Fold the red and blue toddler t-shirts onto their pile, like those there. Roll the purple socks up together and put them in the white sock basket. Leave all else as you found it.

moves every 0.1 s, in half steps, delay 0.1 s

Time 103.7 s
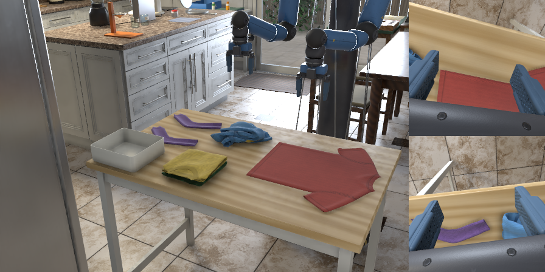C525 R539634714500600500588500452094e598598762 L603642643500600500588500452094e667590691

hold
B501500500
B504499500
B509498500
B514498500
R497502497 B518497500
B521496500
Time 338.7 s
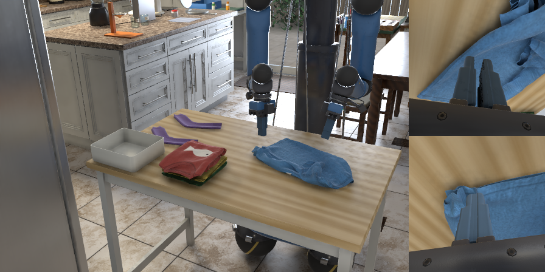C525 R551668614500598482580511560000e557642698 L605666600470594485469475408010e661641673

R503510488504500495500 L441512529521482507490
R505510489504498495500 L443512529519480506500
R506512492505498494500 L446514528519482506500
R505512494504500495500 L449516530516484503500
R503512493503500499500 L452518533513486499500
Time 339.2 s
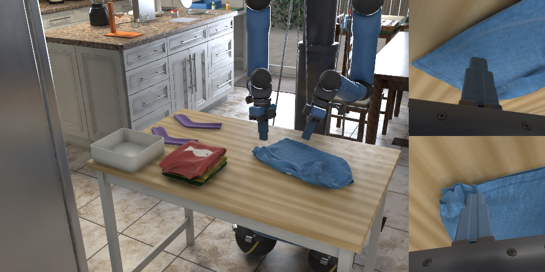C525 R552671611505599487579504561000e556641693 L589670608466594496487491401000e659642666

R505514494502500501500 L454522534512486497500
R505514494504500500500 L459524534512488497500
R503516497 L468522527512488499500
R503516499503500499500 L480520520512488499500
R503514499 L491518511509492500500
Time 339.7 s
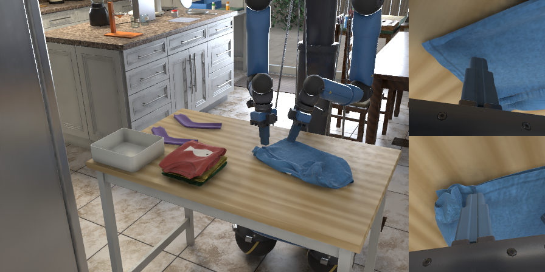C525 R553676609506599491579501561000e556641691 L578676617470595504501504400000e657642661

R501512498 L497514503
R500512500 L500512500
R499514502 L500512500
R499514502 L500512500
R500512500 L500508500
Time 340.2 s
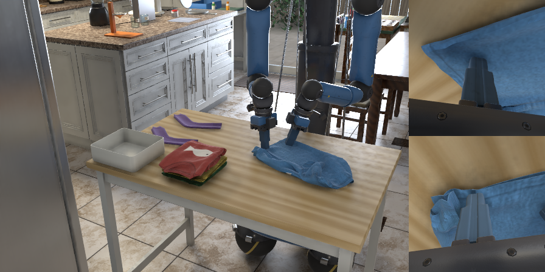C525 R554679609506599491579501561000e556641691 L577680617469595505502506400000e657642661

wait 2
R500500500
hold
R498500499
R489502495
R479504488
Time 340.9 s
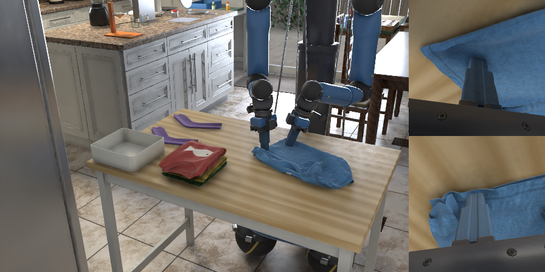C525 R553680609506599491579501561000e556641692 L577680617469595505502506400000e657642662

R474502484
R476500485
R478500486
R478500486
R478500486
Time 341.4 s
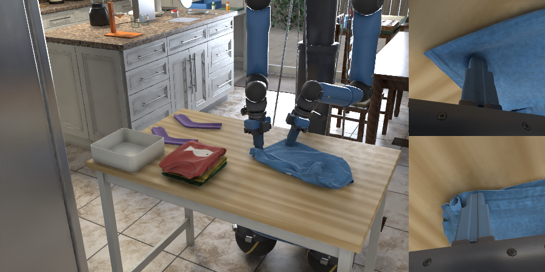C525 R547681605506599491579501561000e555640688 L577680617469595505502506400000e657642662

R479500484
R479500484
R478500486
R478500486
R480500487
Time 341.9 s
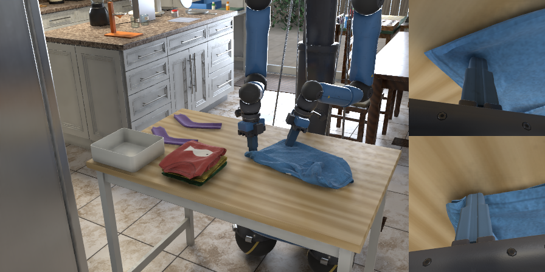C525 R541681601506599491579501561000e553639684 L577680617469595505502506400000e657642662

R480500487
R479500484
R479500484
R478500486
R478500486
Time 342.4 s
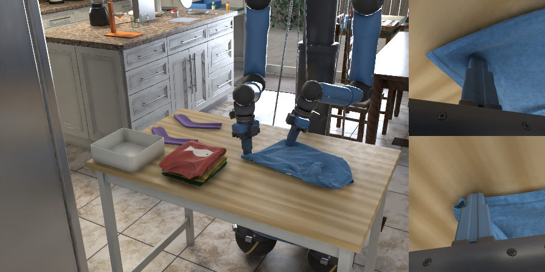C525 R535681597506599491579501561000e550637679 L577680617469595505502506400000e657642662

R482500487
R489500491
hold
hold
hold
R500498500502500501510
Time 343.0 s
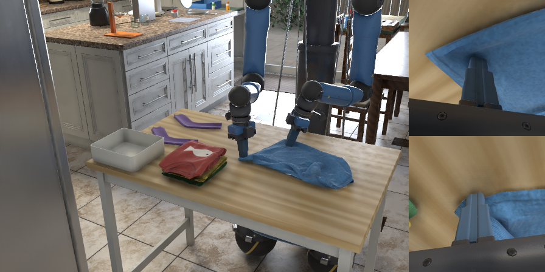C525 R532681595506599491579501561000e549636676 L577680617469595505502506400000e657642662

R499490497510500507509
R499484493517500512516
R499486488514500508500
R496492489505500502524
R497496492
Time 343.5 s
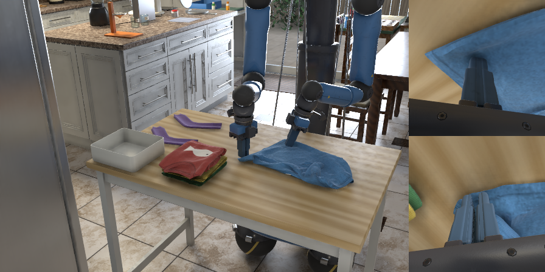C525 R531678593500600500579500561009e549634671 L577680617469595505502506400000e657642662

R496498494
R497502497
R499508497
R500514500
R502516501
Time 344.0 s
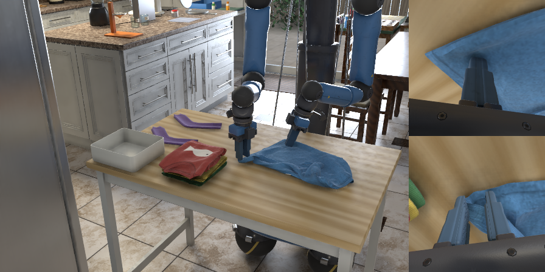C525 R531679592500600500579500561024e548633669 L577680617469595505502506400000e657642662

R500514500
R500510500
R500506500
hold
L500504500
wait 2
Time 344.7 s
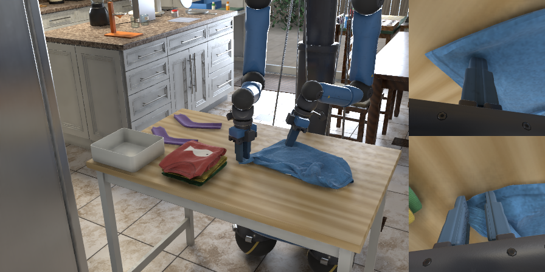C525 R531681592500600499579500561024e548633670 L577680617469595505502505400000e657642662

hold
hold
R500506500502500501495
hold
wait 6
R500506500500500500496
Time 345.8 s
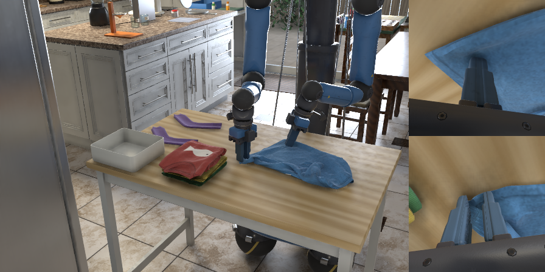C525 R531681592500600500579500561020e548633669 L577680617469595505502505400000e657642662

R501506503
R501506503500500500495
R503506503
R503506503502500501497
R503506503
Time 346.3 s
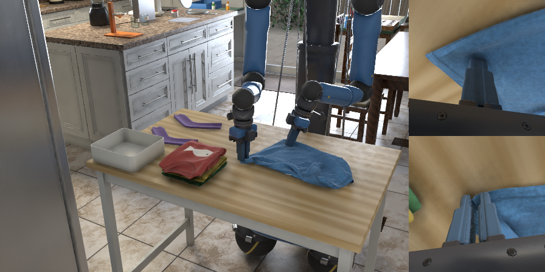C525 R531681592500600499579501561011e549633670 L577680617469595505502505400000e657642662

R503506503500500500497
R505506504
R505506504
R505506504503500499500
hold
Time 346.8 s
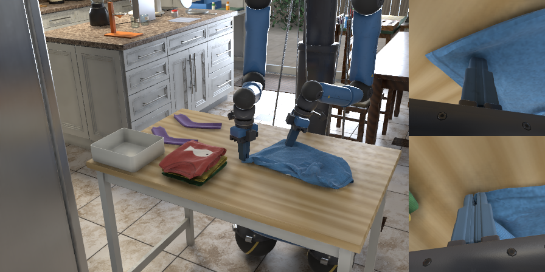C525 R532681593500600499579501561004e549634671 L577680617469595505502505400000e657642662

R505506504
hold
hold
hold
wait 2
R502496505498500505500 L503486499
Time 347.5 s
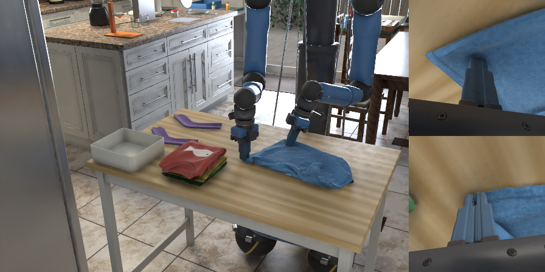C525 R532681593500600499579501561004e549634671 L577680617469595505502505400000e657642662

R504486506492500512500 L505470498500498500510
R506482505489500515500 L509466491498490499507
R506484505490500513500 L512472483497482501509
R506486507491500511500 L517478477497476501500
R506490507491500511500 L520482470497476501500
